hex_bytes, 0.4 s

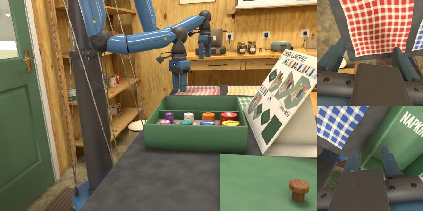R 81 243 1140, 0 100 0, 49 0 -87, 45. L 268 156 1602, 0 100 0, -50 0 -87, 93. Base. Camera 357, -1 27 96, 100 5 0

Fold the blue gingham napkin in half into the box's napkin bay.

8B57B981C7FE7FA66385D86FA539097FB80FB72830800800800
